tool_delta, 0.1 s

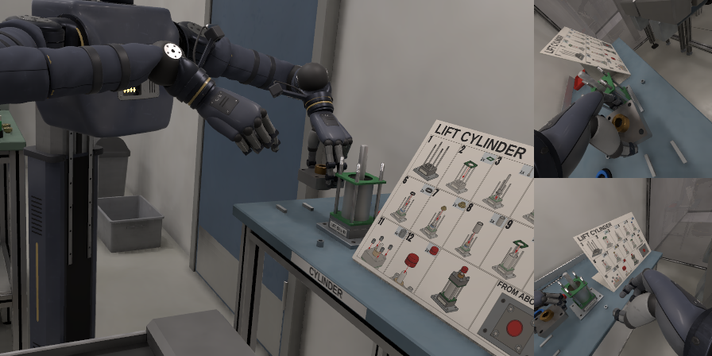R 17 222 1053, 48 71 52, 73 0 -68, 12, tips 15 28 125, 15 66 126, 6 43 74, -10 40 66, -21 39 59. L 148 327 1272, 0 100 0, -45 0 89, 70, tips 14 -5 125, 23 -89 125, 6 -89 125, -10 -43 56, -22 -42 51. Base. Camera 427, 2 26 97, 100 -9 0

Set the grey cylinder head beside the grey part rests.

R500500500500500500499t500500500i500501500m500500500r500500500l500500500 L500500545500500500485t503458492i499522498m500522496r500500500l500500500 B500500500
